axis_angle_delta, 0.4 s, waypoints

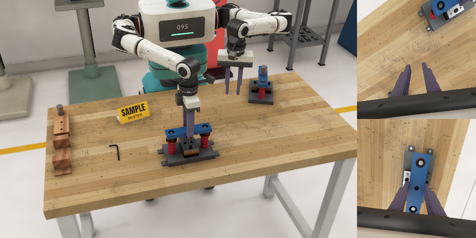R 591 -89 117, 0 0 -100, 100 2 0, 40. L 481 120 186, 0 0 -100, -37 -93 0, 31. Base. Camera 1651 -368 976, -78 18 -59, 23 97 -1

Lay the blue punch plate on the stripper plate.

right position: 0.0 0.0 -1.0; rotation: 0.92 0.37 0.10 0.4; gripper: 3.4
left position: 0.0 0.0 0.1; rotation: -0.31 -0.95 0.05 0.6
base: 0.0 0.0 0.0
